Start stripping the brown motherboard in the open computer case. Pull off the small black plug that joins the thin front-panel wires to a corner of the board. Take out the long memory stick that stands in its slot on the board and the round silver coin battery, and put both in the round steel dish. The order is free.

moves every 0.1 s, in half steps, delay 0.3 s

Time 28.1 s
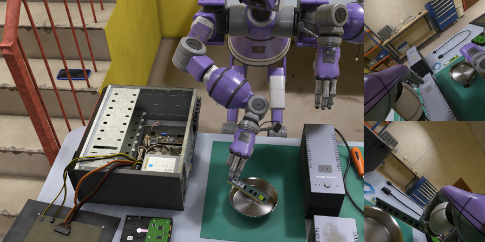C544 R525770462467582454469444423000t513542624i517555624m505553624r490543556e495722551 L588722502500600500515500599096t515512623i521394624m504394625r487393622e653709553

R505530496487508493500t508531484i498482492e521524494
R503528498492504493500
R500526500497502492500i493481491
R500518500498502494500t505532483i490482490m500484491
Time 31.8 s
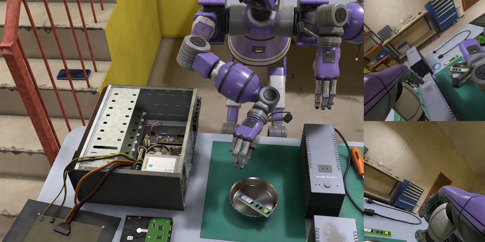C544 R529756465471577443452437439025t515527624i524566625m506567625r490540566e496717552 L588722502500600500515500599096t515512623i521394624m504394625r487393622e653709553

Rt499484502i497519503m499484486
Rt500471501i495528501m499479470
Rt500468498i496530497m500483460
Rt501477497i494519496m501494467
Rm501498484
Rt500496499m500499494
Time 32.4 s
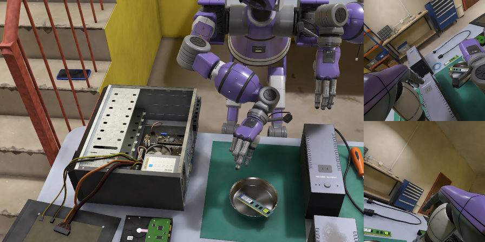C544 R529756465471577443452437439056t515499626i520597627m505544593r490540566e496717552 L588722502500600500515500599096t515512623i521394624m504394625r487393622e653709553

Rm500500497
Rt500502501i500497501
R498496501504498499500t500508501i500492501
R497494502508494497500t500512501i500488501
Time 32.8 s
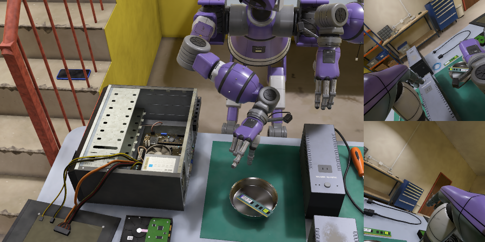C544 R529756465471577443452437439071t515488623i515605624m506543575r490540566e496717552 L588722502500600500515500599096t515512623i521394624m504394625r487393622e653709553

R495488504514490495500t500513501i500488500
R492486506519488495500i500488500
R490482507526486495500i500488500
R488480507532482493500t500503498i500488500
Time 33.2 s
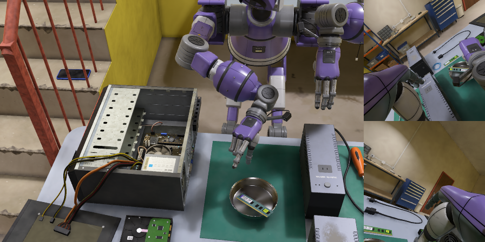C544 R529756465474580446454441434053t515500626i515592625m506543574r490540566e494715553 L588722502500600500515500599096t515512623i521394624m504394625r487393622e653709553

R488478507531480491500t500508499i500488500
R488478507533480490500t500510500i500488500
R489480509533480490500t500511500i500493500e480482513
R489478509533480490500t500510500i500495500e487482510
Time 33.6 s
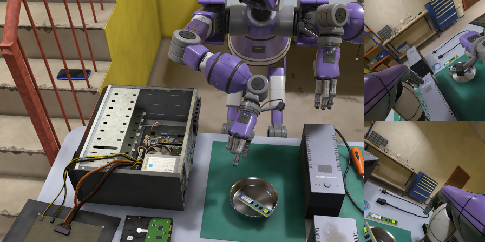C544 R527752467484591461460458419038t515507624i515576625m506543574r490540566e487712556 L588722502500600500515500599096t515512623i521394624m504394625r487393622e653709553

R489478509531480491500t500510500i500497500e492488506
R489480509531480491500t500503500i500499500e496490505
R484482512528478494500t500507499i500490498m500500499r500500499e489496509
R477482520522474496500t499502500i499499500m500501500r500501500
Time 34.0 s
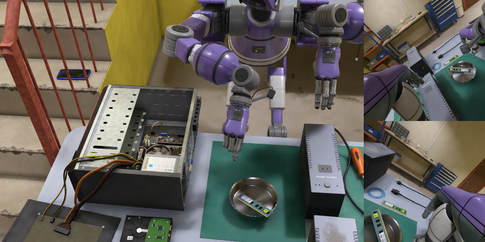C544 R525748470494598482470481406020t515520625i516568626m506543574r490540566e484709558 L588722502500600500515500599096t515512623i521394624m504394625r487393622e653709553

R466484528516470498500t500503500i500498500
R457486533512468499500t501512497i502491497m500500499r500500499
R450488541507466500500t500502500i500502500m500500501r500499500
R446488544502462499500m500500501
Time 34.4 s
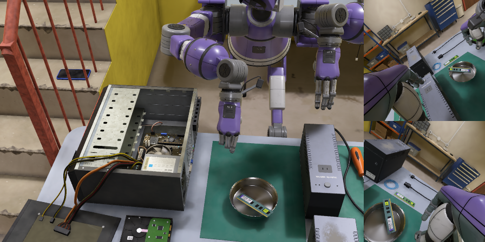C544 R521744474499600497488497401015t515525624i515565625m506544574r490541566e479708561 L588722502500600500515500599096t515512623i521394624m504394625r487393622e653709553

R444490548500462500500m500500501r500500501
R445490547500462500500e438510548
R445490547502460499500
R443488547502460499500
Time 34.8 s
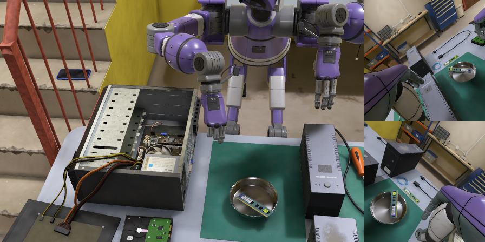C544 R510742483500600499513499401013t515527624i516566625m506544575r490540566e466711568 L588722502500600500515500599096t515512623i521394624m504394625r487393622e653709553

R444490545503462500500
R446490544501462502500
R449492545500462500500
R449494545502460499500
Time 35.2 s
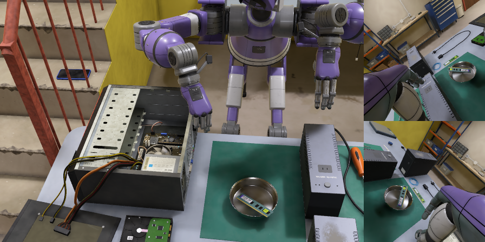C544 R499740493500600499540499408013t515527624i515566625m506544575r490540566e455714578 L588722502500600500515500599096t515512623i521394624m504394625r487393622e653709553

R452500542503460500500
R456504539501462502500
R461508538500462500500
R461508538502462499500e488510517
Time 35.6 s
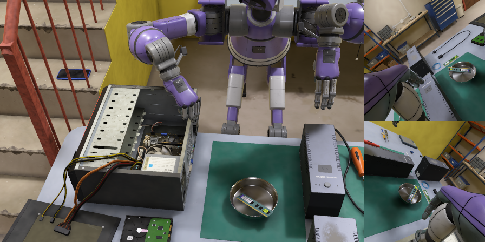C544 R488738502500600500564500423013t515527624i515566625m506544575r490540566e450718584 L588722502500600500515500599096t515512623i521394624m504394625r487393622e653709553

R462510536502460499500e493502513
R462510536501460502500e493504510
R462510536501462502500
R462510536501462502500
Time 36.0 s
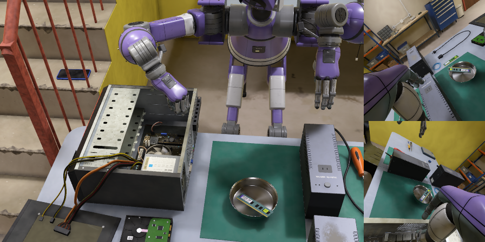C544 R481740509501600500580499440013t515527624i515566625m506544575r490540566e447720587 L588722502500600500515500599096t515512623i521394624m504394625r487393622e653709553

R465512537500462500500
R467514536502460499500
R472518529503462500500
R478524524503460500500
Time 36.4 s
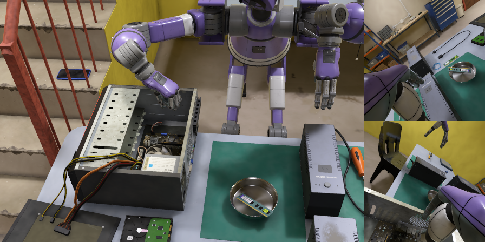C544 R473742518500600499595500468013t515527624i515566625m506544575r490540566e445722589 L588722502500600500515500599096t515512623i521394624m504394625r487393622e653709553

R487532520504462502500
R492538516504462502500
R495542514504462502500e508506481
R499544511506462501500
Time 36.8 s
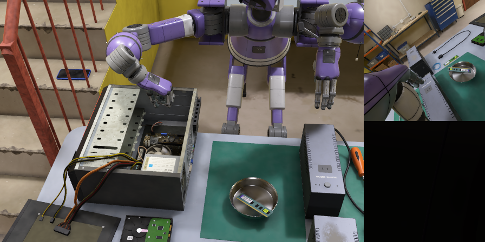C544 R469746523501600500600499492013t515527624i515566625m506544575r490540566e446723589 L588722502500600500515500599096t515512623i521394624m504394625r487393622e653709553

R500546510506464501500
R505552509506468501500
R507560510507474502500
R512566509507480502500
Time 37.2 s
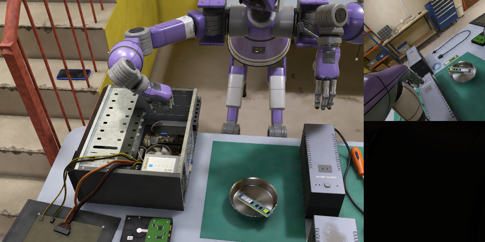C544 R468756526499600504598500522013t515527624i515566625m506544575r490540566e448726584 L588722502500600500515500599096t515512623i521394624m504394625r487393622e653709552

R516574508508488504500
R518578507511494504500e505524496
R514574505511498504500
R510558503508500504500
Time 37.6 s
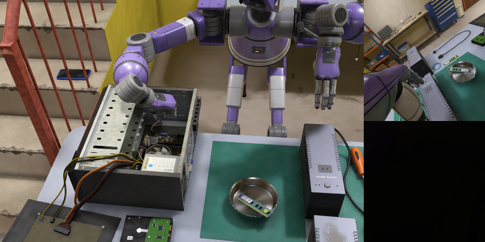C544 R470769528497600508593500536013t515527624i515566625m506544575r490540566e449732582 L588722502500600500515500599096t515512623i521394624m504394625r487393622e653709552

R506542501507500502500
R503526500504500502500
R500512500
R500504500501502502500
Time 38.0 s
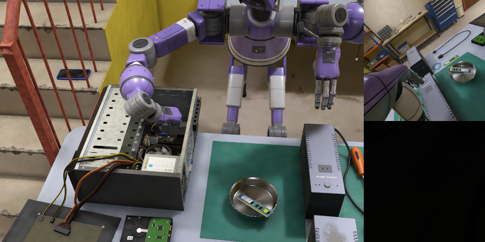C544 R472782529494599515593500537013t515527624i515566625m506544575r490540566e450736581 L588722502500600500515500599096t515512623i521394624m504394625r487393622e653709553

hold
R500500500500500500500
R500500500
hold
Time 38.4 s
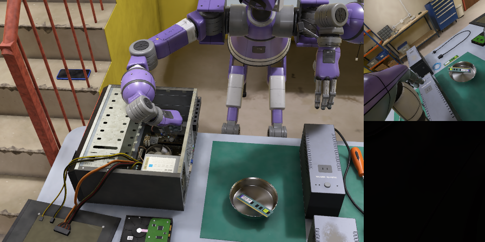C544 R472784529493598516593500536013t515527624i515566625m506544575r490540566e451737580 L588722502500600500515500599096t515512623i521394624m504394625r487393622e653709553

hold
Re500486497
Re500472497
Re500464497
Re500468497
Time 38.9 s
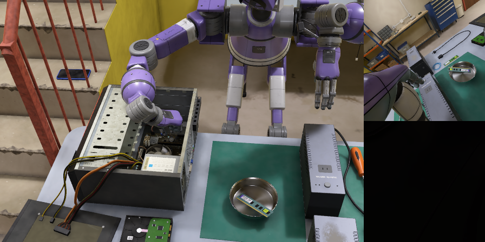C544 R472784529494598516593500537013t515527624i515566625m506544575r490540566e451736580 L588722502500600500515500599096t515512623i521394624m504394625r487393622e653709553

Re502470496
Re503470498
Re506464495
hold
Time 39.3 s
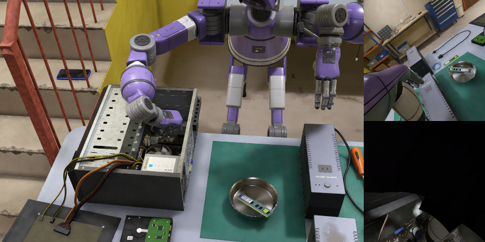C544 R472784529493598516593500537013t515527624i515566625m506544575r490540566e451730580 L588722502500600500515500599096t515512623i521394624m504394625r487393622e653709553

Re503486498
hold
hold
hold
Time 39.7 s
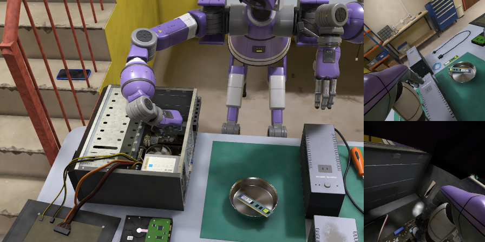C544 R472784529494598516593500537013t515527624i515566625m506544575r490540566e452725579 L588722502500600500515500599096t515512623i521394624m504394625r487393622e653709553

R500506500503500500500
R500514500507500502500
R502524499511500504500
R502530499512500506500
R502530499511500504500
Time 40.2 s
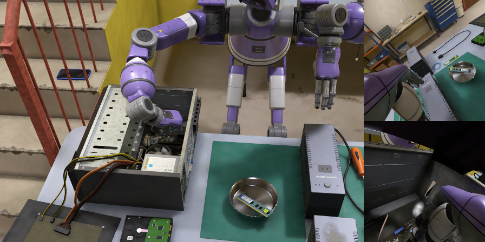C544 R472784529493598517593500537013t515527624i515566625m506544575r490540566e452724579 L588722502500600500515500599096t515512623i521394624m504394625r487393622e653709553

R499524498507500502500
R500518500504500502500
R500510500
hold
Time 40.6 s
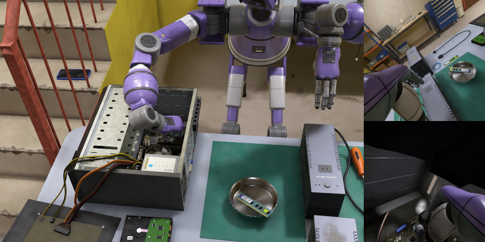C544 R472789529491597524593500537013t515527624i515566625m506544575r490540566e455728575 L588722502500600500515500599096t515512623i521394624m504394625r487393622e653709553

R500502500
Rt500503500i500498500
Rt500506500i500496500
hold
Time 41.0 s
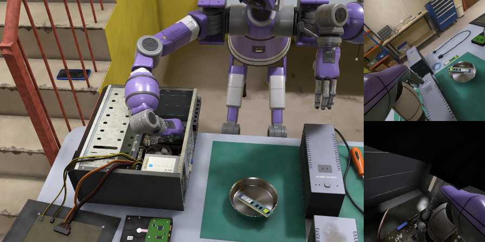C544 R472792529490596526593500537013t515527624i515566625m506544575r490540566e456729573 L588722502500600500515500599096t515512623i521394624m504394625r487393622e653709553

Rt500505500i500496500
Rt500504500i500496500
Rt500504500i500496500
Rt500504500i501496500
